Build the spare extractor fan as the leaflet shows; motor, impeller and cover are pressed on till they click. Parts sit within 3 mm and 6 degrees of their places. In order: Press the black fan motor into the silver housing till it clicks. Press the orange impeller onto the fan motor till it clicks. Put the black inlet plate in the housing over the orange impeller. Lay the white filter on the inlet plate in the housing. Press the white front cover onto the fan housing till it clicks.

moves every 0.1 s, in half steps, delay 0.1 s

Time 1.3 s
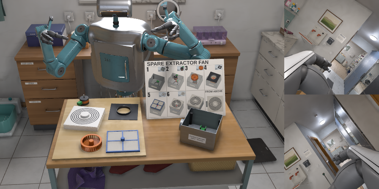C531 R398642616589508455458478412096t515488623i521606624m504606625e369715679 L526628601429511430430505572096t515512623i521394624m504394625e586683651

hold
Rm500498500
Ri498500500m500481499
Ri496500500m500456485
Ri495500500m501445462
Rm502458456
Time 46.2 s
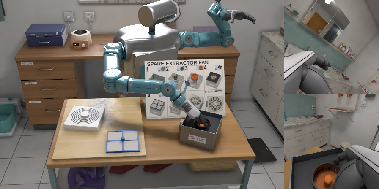C531 R572714540553581523538501408052t517505625i515599626m506545563e467679575 L637628651504511401400505497096t515512623i521394624m504394625e641683729

Rt497484498m500499508
Ri500504499m500500506
Rt500502500i500499500m500500505
Rt501512503i500492502m500500502
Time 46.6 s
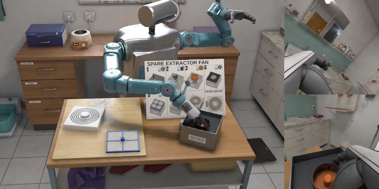C531 R572714540553581523538501408069t514488623i515603625m506544571e467680575 L637628651504511401400505497096t515512623i521394624m504394625e641683729

Rt501519503i500484503m500500497
Rt500501500i499500500m500500501
Rt499495499
Rt499490498i500506498
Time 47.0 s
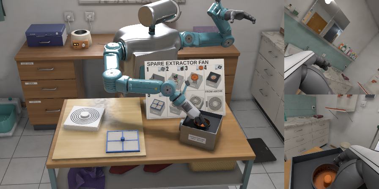C531 R571714540553581523538501408055t516499626i515596626m506543572e467679575 L637628651504511401400505497096t515512623i521394624m504394625e641683729

Rt499495499i500504499
Rt500499500i500503499
Rt500501500
hold
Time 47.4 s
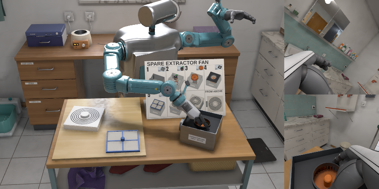C531 R572714540553581523538501408065t515492624i515602625m506543574e467679575 L637628651504511401400505497096t515512623i521394624m504394625e641683729

Ri500501500
hold
hold
R500480500t500506500i500496500
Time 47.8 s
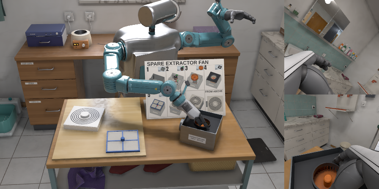C531 R571714540553581523538501408064t515493624i515601625m506543574e467679575 L637628651504511401400505497096t515512623i521394624m504394625e641683729

R497458500t500512500i500490500
R479436498502508499500t500512500i500488500e477464499
R452432498502518496500t500511500i500489500e454460499
R415454495501532494500t500512500i500488500
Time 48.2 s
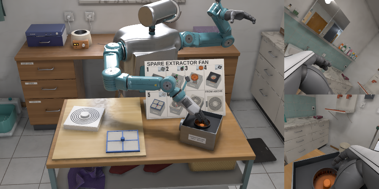C531 R569704539555581521535501406047t515505624i515590625m506543574e462673575 L637628651504511401400505497096t515512623i521394624m504394625e641683729

R388484495501542494500t500513500i500488500
R372506494501548494500t500511500i500488500
R372510494501548494500t500500499i500498500
R372514494501550494500t500506499i500492499m500500498e404506528
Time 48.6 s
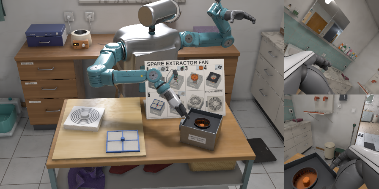C531 R546701538562578503505501400026t515518625i515576626m506543574e441674578 L637628651504511401400505497096t515512623i521394624m504394625e641683729

R373514496499550496500t500501500i500496500m500500501e412502532
R373514496499548498500t500503500m500500501e422504535
R375512495500548500500i500499500m500500501e430504536
R375512495500550500500t500508499i500492499m500500498e435504537
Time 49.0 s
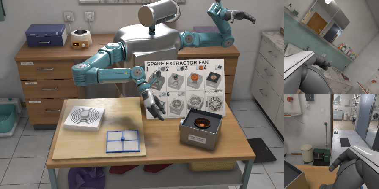C531 R519703536562576481470500405022t515520624i515572625m506543574e424675585 L637628651504511401400505497096t515512623i521394624m504394625e641683729

R376514493501550502500t500500501i500499500m500501500e444504536
R375516492502550503500t500505499i500494499m500500499e452502535
R378518492502548503500t500498500i500504500m500500501
R389524494502544503500t500499500m500500501
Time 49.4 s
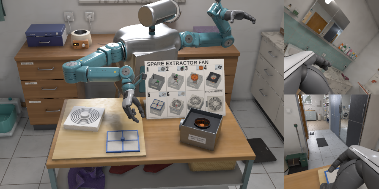C531 R493706533551576460438500421016t515524624i515568625m506543573e413675593 L637628651504511401400505497096t515512623i521394624m504394625e641683729

R409532494502538503500
R442536495502524503500
R472532498501512502500
R490520500
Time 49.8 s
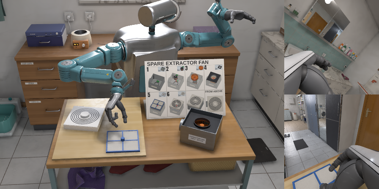C531 R476712532540577451422500437020t515522624i515572625m506544574e409677597 L637628651504511401400505497096t515512623i521394624m504394625e641683729

hold
hold
hold
R510514490t500505500i500497500
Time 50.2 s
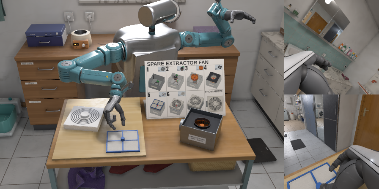C531 R475714532539578451422500438021t515522624i515572625m506544574e408677597 L637628651504511401400505497096t515512623i521394624m504394625e641683729

R519530479
R523548474i500497500
R518554477t500504500i500497500
R511550487i500497500
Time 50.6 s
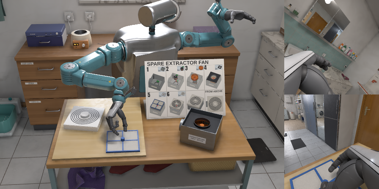C531 R479722527539578451422500438014t515527624i516569625m506544574e413680593 L637628651504511401400505497096t515512623i521394624m504394625e641683729

R504538495t500503500i500497500
R502520499t500503500i500497500
R500506500t500503500i500497500
Rt500503500i500497500e503494498
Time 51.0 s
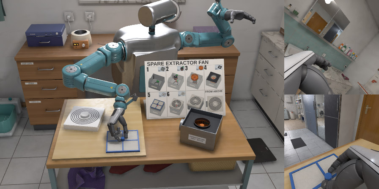C531 R480727527540578451422500438008t515531624i516565625m506544574e414682592 L637628651504511401400505497096t515512623i521394624m504394625e641683729

Rt500503500i500496500
R500500500t500504500
Ri500498500
Rt500502499i500498499
Rt500506498i501493498m500500498
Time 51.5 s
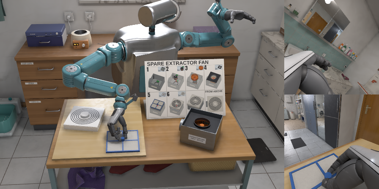C531 R480727527539578451422500438005t516533624i516563625m506544574e414681592 L637628651504511401400505497096t515512623i521394624m504394625e641683729

Rt500510496i501489496m500500497
Rm500500497
Ri501490497m500500497
R500488500t501510497m500500497
R500468500m500500497
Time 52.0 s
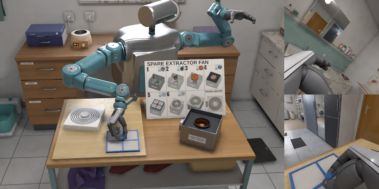C531 R480728527539578451422500438004t515534624i515561625m506544570e414681592 L637628651504511401400505497096t515512623i521394624m504394625e641683729

R508442501498496501500m500500497
R525422504500492500500
R554416506500482500500m500500497
R585426508500472500500e533474474
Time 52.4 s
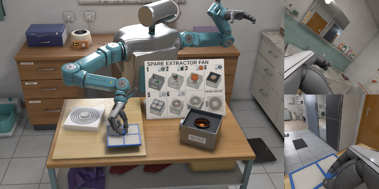C531 R483715527541577452424500435004t515534624i515562625m506544567e415678591 L637628651504511401400505497096t515512623i521394624m504394625e641683729

R606440509500464500500m500500497
R617450511500460500500
R621458513500458500500
R621464513500458500500m500501498e561484468
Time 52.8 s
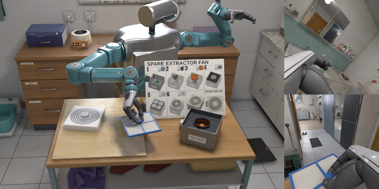C531 R506703530552578465444500417004t515534624i515562625m507544564e426674584 L637628651504511401400505497096t515512623i521394624m504394625e641683729

R621470513500458500500e563482471
R623476512500458500500e572490473
R625480513502458499500e574492476
R625486513502456499500e576494479
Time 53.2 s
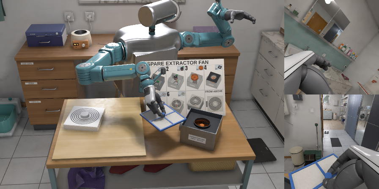C531 R532696534560578482471500404004t515534624i515562625m507545562e441671578 L637628651504511401400505497096t515512623i521394624m504394625e641683729

R627492511499456498500e581496483
R627496511499458498500e589500487
R619506510499460498500e586506492
R604522511499464498500e579512497
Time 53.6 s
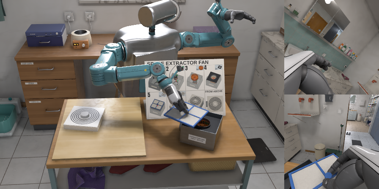C531 R559695537562578502502501400004t515534624i515562625m507545562e459671575 L637628651504511401400505496096t515512623i521394624m504394625e641683729

R576534506500474500500
R541538502500486500500
R514530499
R502518499
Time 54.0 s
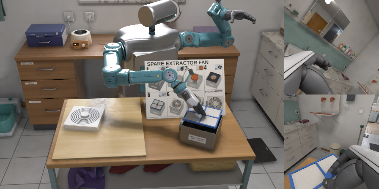C531 R573701539561578512519501402004t515534624i515562625m507545562e468674575 L637628651504511401400505497096t515512623i521394624m504394625e641683729

hold
hold
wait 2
R497502500
R497506500499502498500
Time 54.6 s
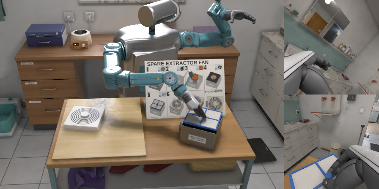C531 R573703539561578512518500402004t515534624i515562625m507545562e468675575 L637628651504511401400505497096t515512623i521394624m504394625e641683729

R498510501499504498500
R498510501
R500510500500502500500
R499510498
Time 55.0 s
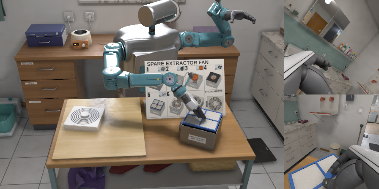C531 R572704539562578510517500401004t515534624i515562625m507545562e467676575 L637628651504511401400505497096t515512623i521394624m504394625e641683729

R500512500
R500510500
R500510500
R500510500
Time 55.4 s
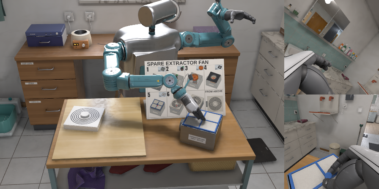C531 R572707539562578510516500401004t515534624i515562625m507545562e467677575 L637628651504511401400505497096t515512623i521394624m504394625e641683729

R500512500
R500510500
R500506500
hold
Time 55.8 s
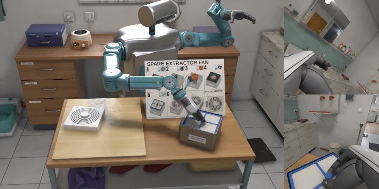C531 R572709539562578510516500401004t515534624i515562625m507545562e467678575 L637628651504511401400505497096t515512623i521394624m504394625e641683729

hold
R500502500t501505499i501495499
R498502501t499500500i500499500
Rt500499500i500501500
Rt500498500i500502500
Rt500498500i500502500
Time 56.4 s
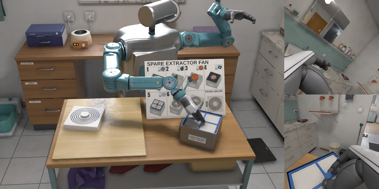C531 R572709539562578510516500401007t515532624i515563625m507545562e467679575 L637628651504511401400505497096t515512623i521394624m504394625e641683729

Rt500497500i500503500
Rt500493500i500505500m500499504
Rt500493500m500499506
Ri500504500m500500507
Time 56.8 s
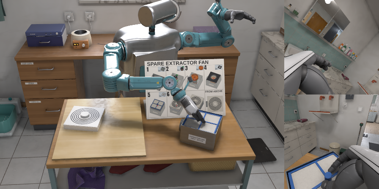C531 R572709539562578510516500401015t515526624i515568625m507544566e467679575 L637628651504511401400505497096t515512623i521394624m504394625e641683729

Rm500500506
Rm500500506
Rm500500502
Rm500500502
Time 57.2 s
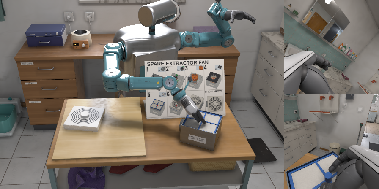C531 R572709539562578510516500401018t515524624i515570625m507544573e467679575 L637628651504511401400505497096t515512623i521394624m504394625e641683729

Rm500500502
hold
R499496498t500495500i500504500
R499480498t500490500i500509500
R492462499t500486500i500514500
R462452498500502500500e464472499
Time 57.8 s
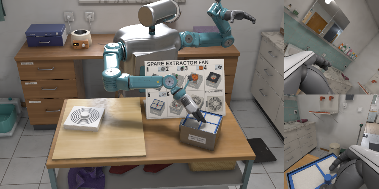C531 R571705539562578510516500401031t515515624i515579625m507544575e466677575 L637628651504511401400505497096t515512623i521394624m504394625e641683729

R426452497500504500500e431472501
R396468494500506500500e403486506
R380486496502506499500e389498514
R375498495502504499500e383506523
